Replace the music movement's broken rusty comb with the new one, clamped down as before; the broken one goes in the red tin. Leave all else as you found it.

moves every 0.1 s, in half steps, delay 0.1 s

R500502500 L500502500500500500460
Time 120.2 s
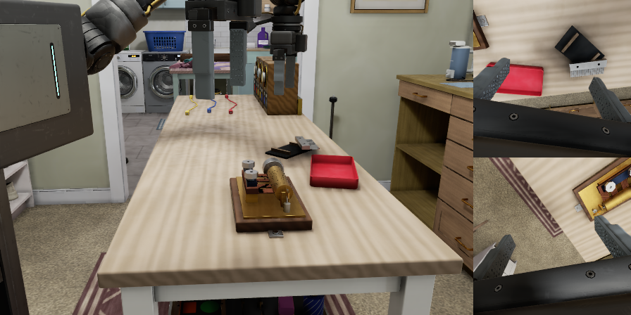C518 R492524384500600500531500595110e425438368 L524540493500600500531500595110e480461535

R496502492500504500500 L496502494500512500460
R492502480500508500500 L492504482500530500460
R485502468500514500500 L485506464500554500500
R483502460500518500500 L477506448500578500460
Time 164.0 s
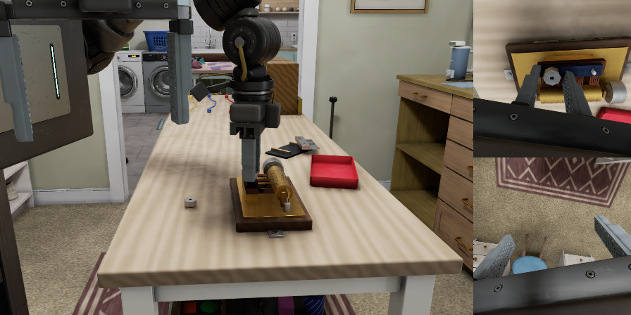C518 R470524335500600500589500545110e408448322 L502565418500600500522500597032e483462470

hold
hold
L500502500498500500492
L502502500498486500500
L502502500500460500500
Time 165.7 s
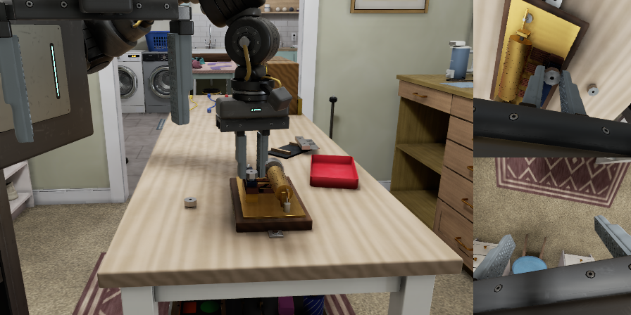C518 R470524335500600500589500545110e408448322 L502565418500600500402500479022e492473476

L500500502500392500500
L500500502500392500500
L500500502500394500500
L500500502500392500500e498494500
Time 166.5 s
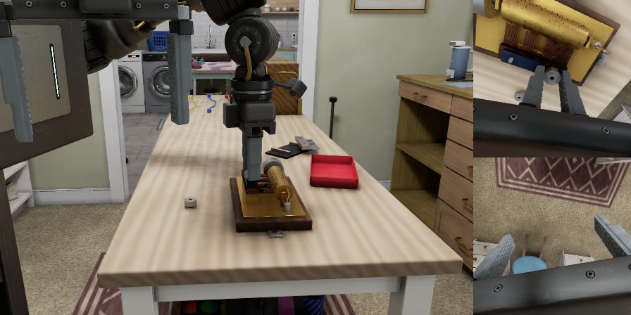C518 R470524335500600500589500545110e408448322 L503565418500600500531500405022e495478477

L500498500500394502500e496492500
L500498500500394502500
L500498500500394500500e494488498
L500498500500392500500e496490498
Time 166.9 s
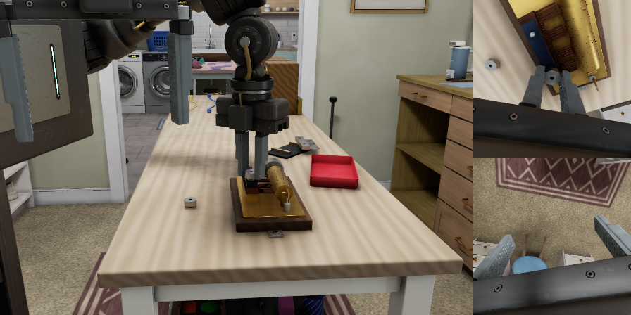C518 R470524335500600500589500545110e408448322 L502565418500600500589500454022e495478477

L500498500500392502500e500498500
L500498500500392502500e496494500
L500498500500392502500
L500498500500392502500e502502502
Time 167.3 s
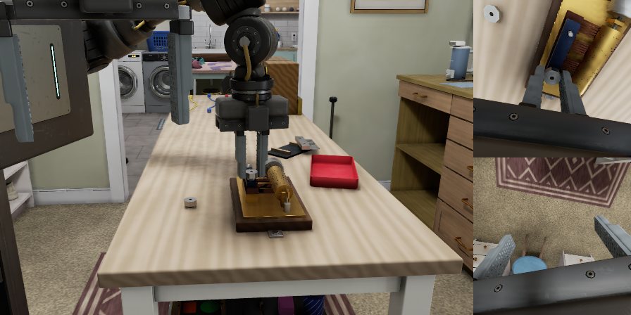C518 R470524335500600500589500545110e408448322 L502565418500600500595500530022e495477477

L500498500500404502500e496490500
L500498500500420500500
L500498500500446500500
L500498500500474502500
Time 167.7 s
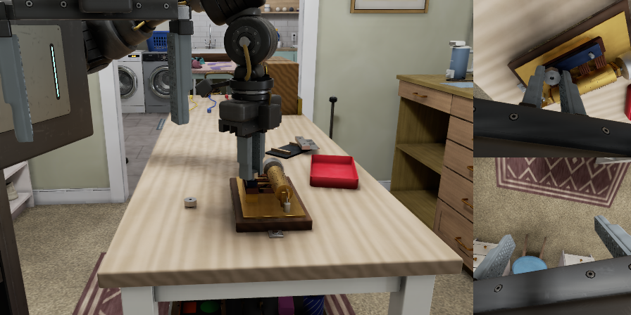C518 R470524335500600500589500545110e408448322 L502565418500600500558500582022e495478477

hold
hold
L500502500500500500500
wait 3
L500502500500500500510
L500502500500500500509
hold
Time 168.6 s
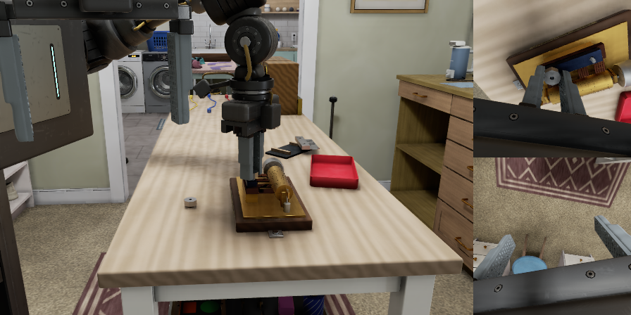C518 R470524335500600500589500545110e408448322 L502565418500600500552500586022e495479477

hold
L500502502500502500500
L500500502500522500500
L502498502498548500500
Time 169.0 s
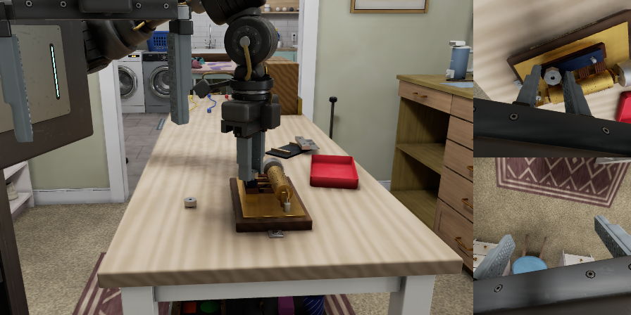C518 R470524335500600500589500545110e408448322 L502564418500600500552500585031e495479477

L502500502500576500500
L500502502500594500500e488476496
L500502500500604500500
L500502500500606500500
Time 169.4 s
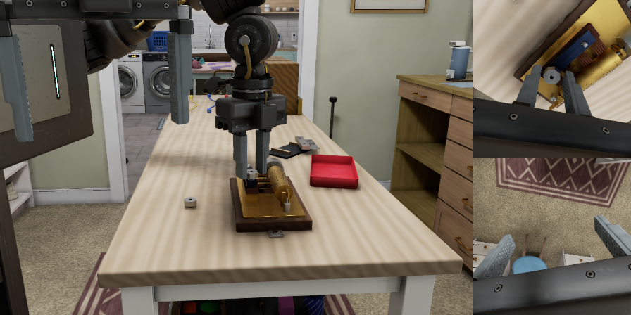C518 R470524335500600500589500545110e408448322 L502564418500600500587500549031e494476477

L500504500500608500500e486476494
L502502502500608500500
L500502502500606500500
L500502500500608500500e484476494
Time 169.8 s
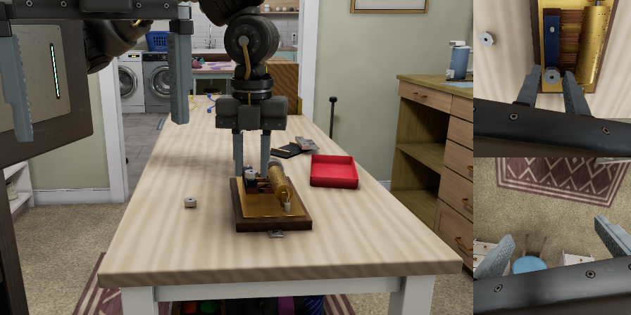C518 R470524335500600500589500545110e408448322 L503564418500600500597500474031e491472475

L500502500500608500500
L500502502500606500500
L500502502500606500500e482476492
L502502502500606500500
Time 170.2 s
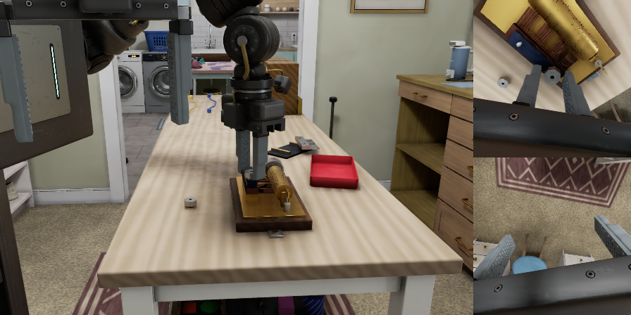C518 R470524335500600500589500545110e408448322 L502564418500600500550500413031e488468474

L502502500500606500500e492488498
L500504500500606500500
L500504500498606500500e500498504
L500502502500608500500
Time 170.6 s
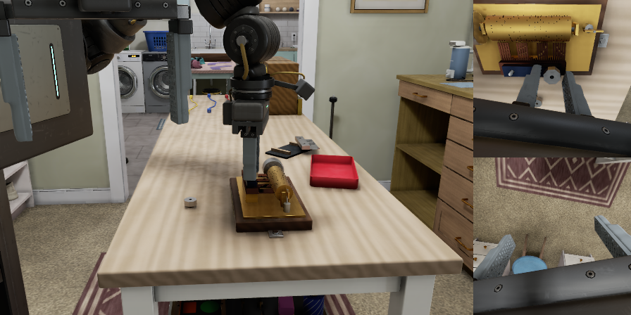C518 R470524335500600500589500545110e408448322 L502564418500600500475500403031e486465472

L500502502500606500500e500500504
L500502500500606500500
L502504500500608500500e502500504
L502502502500608500500
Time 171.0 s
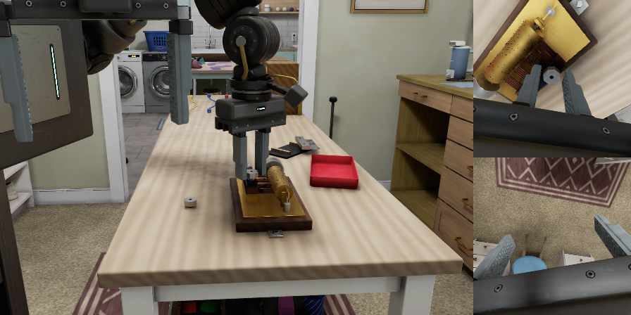C518 R470524335500600500589500545110e408448322 L502564418500600500414500450031e486465473

L500502502500606500500e502500504
L500502502500608500500
L500504500500608500500e500500502
L500502500500606500500
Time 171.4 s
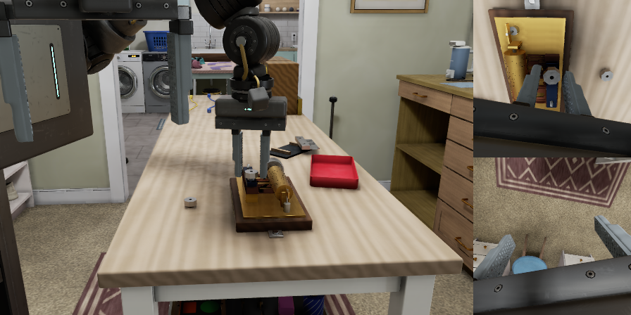C518 R470524335500600500589500545110e408448322 L502564418500600500403500526031e486465473

L500502500500606502500e500500504
L500502502500608500500
L502504502500606500500
L502502502500606500500
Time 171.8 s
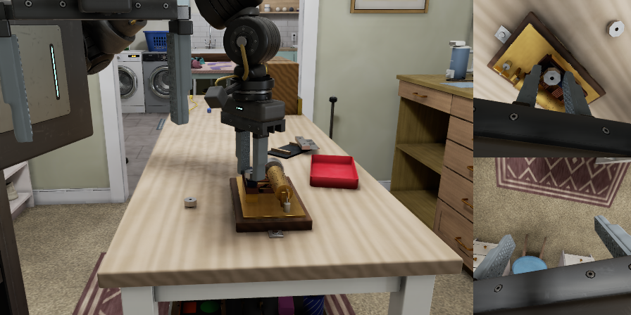C518 R470524335500600500589500545110e408448322 L502565418500600500449500586031e486465473

L500502500500592500500
L500502500500576500500
L500502500500546500500
hold
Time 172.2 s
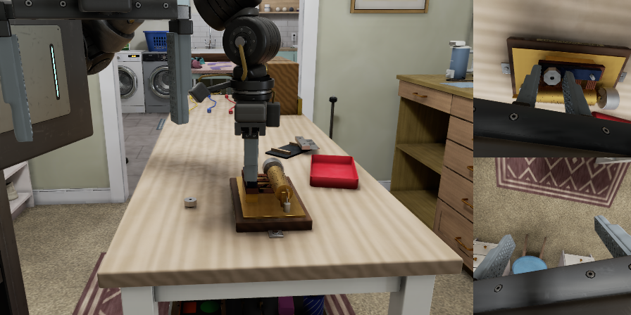C518 R470524335500600500589500545110e408448322 L502565418500600500514500599031e483462470

hold
L500502502500500500485
hold
hold
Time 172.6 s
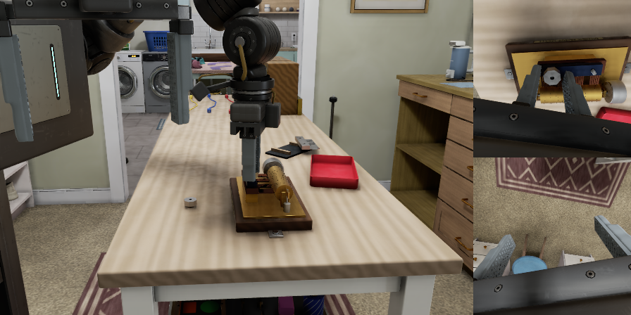C518 R470524335500600500589500545110e408448322 L502565418500600500522500597031e483462470

hold
L502502500500498500500
L502502500500478500492
L502502500500452500500
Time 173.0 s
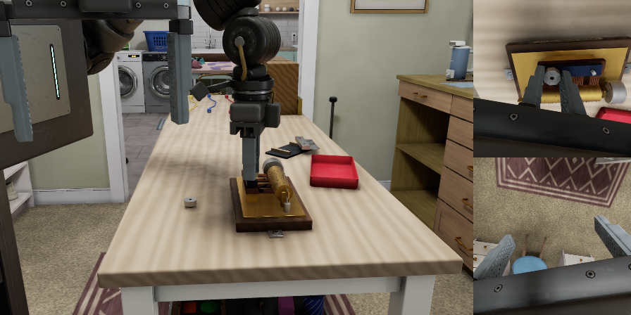C518 R470524335500600500589500545110e408448322 L502565418500600500520500598022e483462470

L502502500500424500500
L502502502500404500500
L502502502500396500500
L502502502500392500500
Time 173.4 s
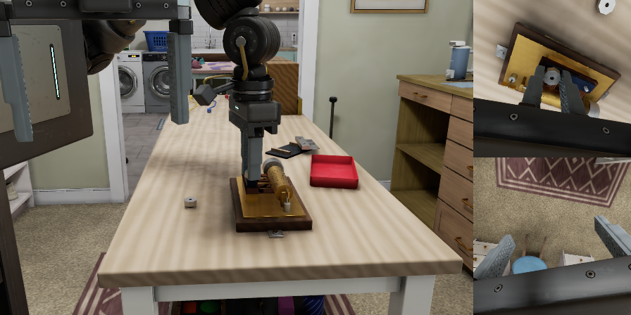C518 R470524335500600500589500545110e408448322 L502565418500600500463500593022e485464472

L502502502500392500500
L502502502500392500500e512512510
L500502502500390500500
L500502502500392500500
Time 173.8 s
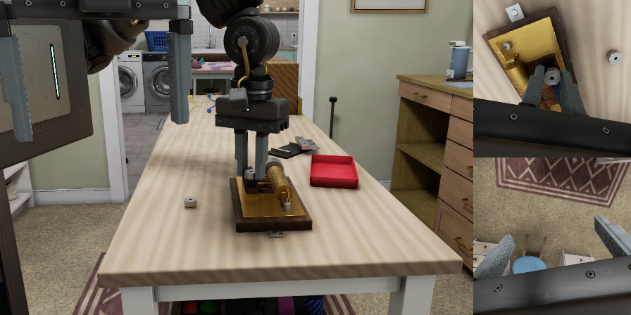C518 R470524335500600500589500545110e408448322 L502565418500600500408500539022e489469474

L500502502500392500500
L500500502500392500500
L500500502500392500500
L500500502500392500500e508512506
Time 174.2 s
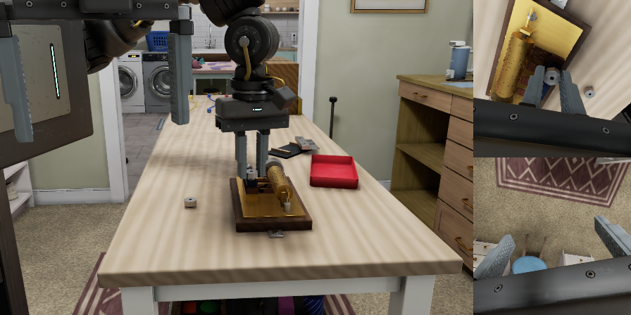C518 R470524335500600500589500545110e408448322 L502564418500600500408500462022e492473476

L500500502500392500500
L500500502500392500500
L500500502500392500500e500502502
L500500502500392500500e496494500
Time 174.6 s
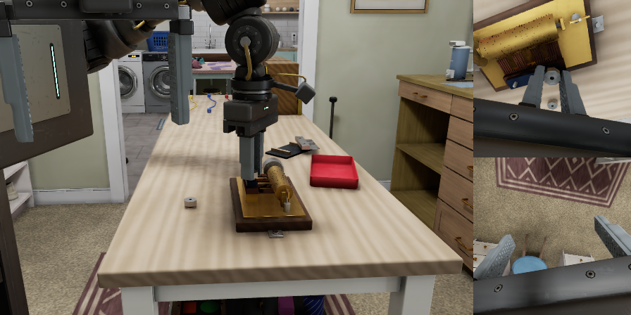C518 R470524335500600500589500545110e408448322 L503564418500600500462500407022e495477477

L500500502500392500500e496492500
L500500500500392500500e496492500
L500500500500392500500
L500500500500392500500e498496500
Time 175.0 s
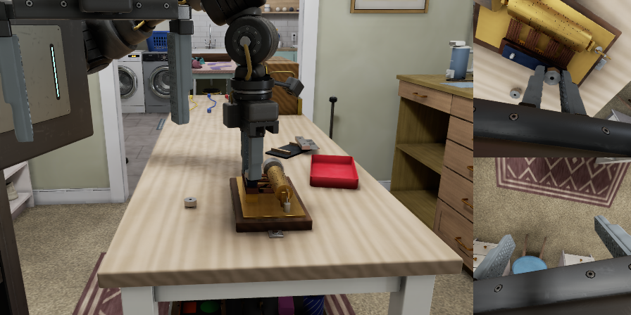C518 R470524335500600500589500545110e408448322 L503564418500600500540500408022e494477477

L500498500500392500500e498492500
L500498500500390500500e498494500
L500498500500392500500e496492502
L500498500500392500500e498496502
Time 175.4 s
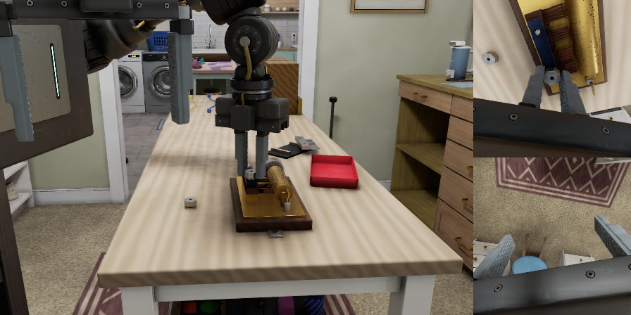C518 R470524335500600500589500545110e408448322 L502564418500600500589500455022e495478477

L500498500500390500500e496490500
L500498500500392500500
L500498500500392500500e498496502
L500498500500392500500e494490500
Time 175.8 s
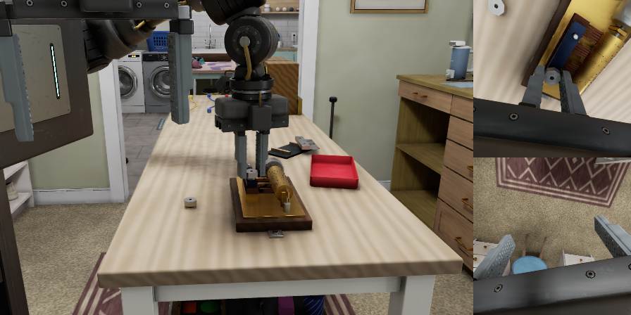C518 R470524335500600500589500545110e408448322 L502564418500600500591500541022e495478477

L500498500500406500500
L502498500500424500500
L502498500500454500500
hold
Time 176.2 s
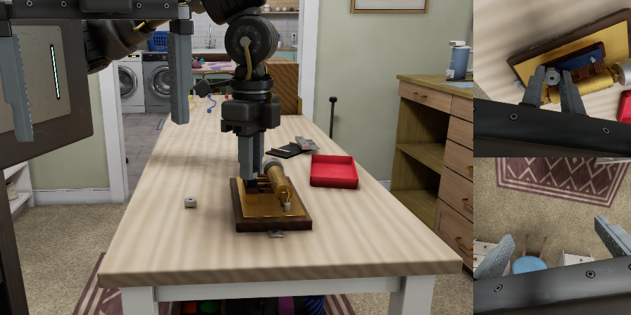C518 R470524335500600500589500545110e408448322 L502564418500600500549500587022e495479477

hold
L500502500500500500500
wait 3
L500502500500502500510
L500502500500500500509
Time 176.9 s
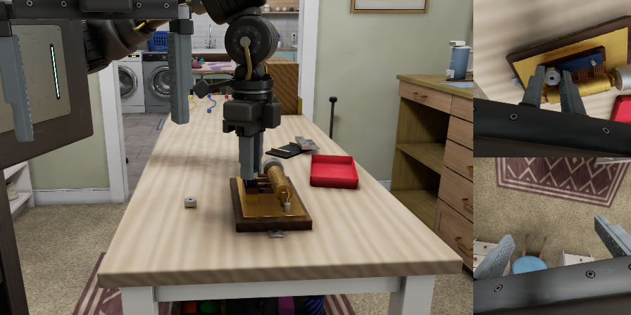C518 R470524335500600500589500545110e408448322 L502564418500600500546500589022e495479477

L500502500500500500500
hold
hold
L500502502500516500500
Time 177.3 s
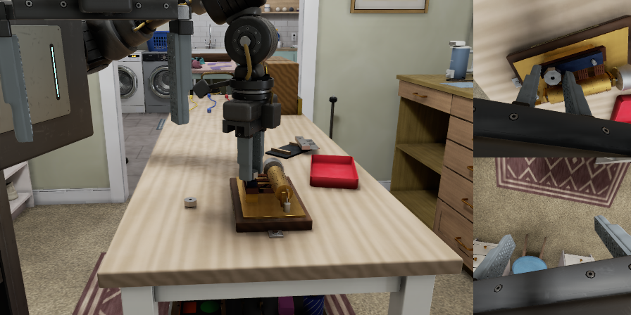C518 R470524335500600500589500545110e408448322 L502564418500600500546500589031e495479477

L502500502500542500500
L502498502500570500500
L500500500500592500500e488476498
L500502500500606500500
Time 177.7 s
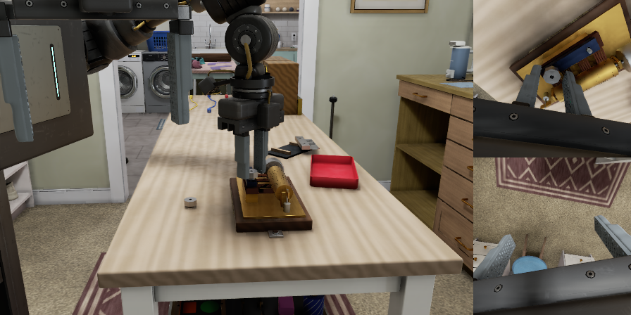C518 R470524335500600500589500545110e408448322 L503564418500600500575500566031e495478477

L500502500500608500500
L500502502500608500500e486474498
L502502502500608500500
L502502502500610500500
